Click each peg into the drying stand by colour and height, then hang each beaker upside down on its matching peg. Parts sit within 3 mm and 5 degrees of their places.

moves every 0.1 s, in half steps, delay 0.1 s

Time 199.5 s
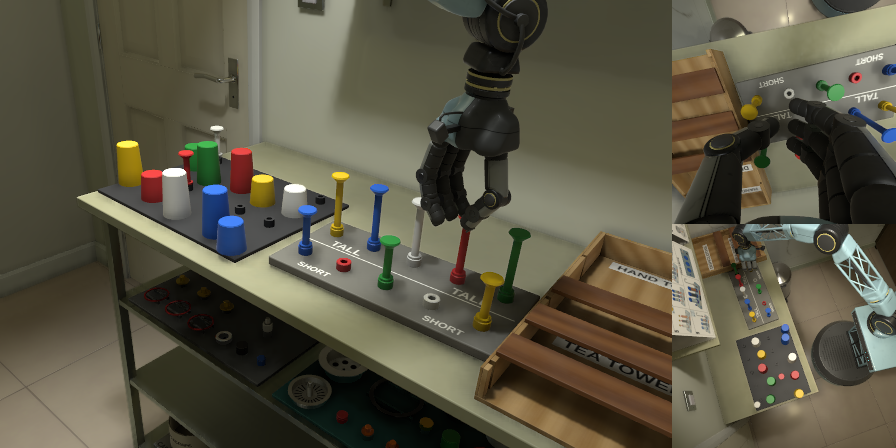C526 R549586440496600503437495578012t500481676i530516678m500517678r470516678e449469415

R407494573501490503500t500488500i500512500m500511500r500512500
R409496574502488501500t500490500i500509500m500509500r500509500
R409502574503488502500
R409506574502488504500
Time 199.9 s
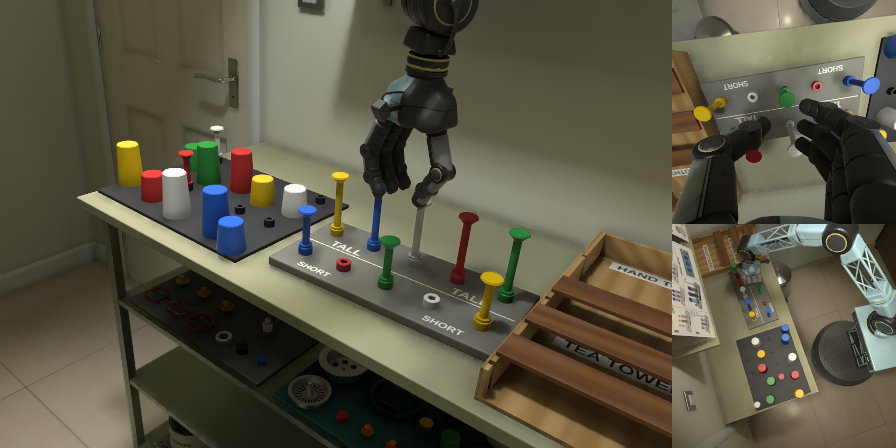C526 R528584457496600504431495572039t500468676i530530678m500530678r470530678e437454421

R409510574501488503500i500501500
R411512576501488503500
R411514576503486502500
R411518576503486502500
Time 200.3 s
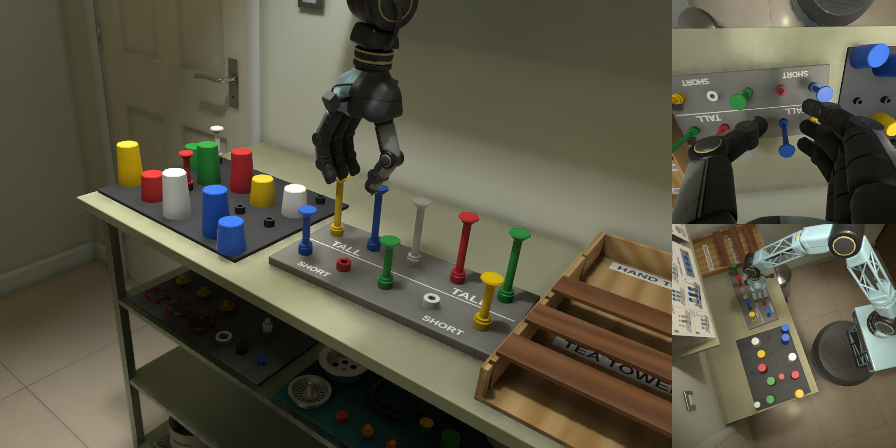C526 R509587473494600504425493566043t500466676i530532678m500532678r470532678e431448427

R412520574502486501500
R411520576501486503500
R412518577501488503500
R412518577502488504500
